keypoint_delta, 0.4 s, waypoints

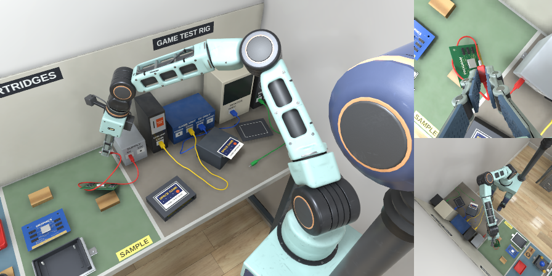R -294 782 670, -35 94 2, 6 0 100, 12. Base. Camera 965, 2 73 68, 100 -3 0

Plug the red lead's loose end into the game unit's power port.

R593517526506500555524500525
